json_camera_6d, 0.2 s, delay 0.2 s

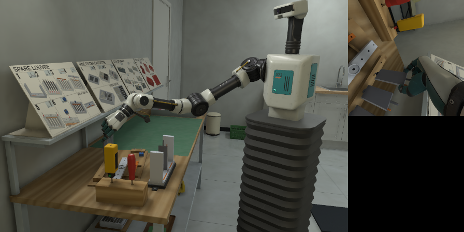R -314 101 1237, -64 71 30, -18 24 -95, 25, tips 15 19 124, 16 74 125, 7 44 63, -10 41 57, -22 41 52. Base. Camera 580, 2 -97 -23
{"arm": {"position": [-0.314, 0.101, 1.237], "rotation": [0.752, 0.659, 0.026, -0.177, 0.239, -0.955], "gripper": 0.025, "thumb": [0.015, 0.019, 0.124], "index": [0.016, 0.074, 0.125], "middle": [0.007, 0.044, 0.063], "ring": [-0.010, 0.041, 0.057], "little": [-0.022, 0.041, 0.052]}, "base": [0.000, 0.000, 0.000]}

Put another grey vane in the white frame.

{"arm": {"position": [-0.268, 0.098, 1.226], "rotation": [0.694, 0.693, -0.196, -0.473, 0.233, -0.850], "gripper": 0.010, "thumb": [0.016, 0.037, 0.120], "index": [0.017, 0.057, 0.121], "middle": [0.007, 0.045, 0.063], "ring": [-0.011, 0.043, 0.056], "little": [-0.022, 0.042, 0.051]}, "base": [0.000, 0.000, 0.000]}
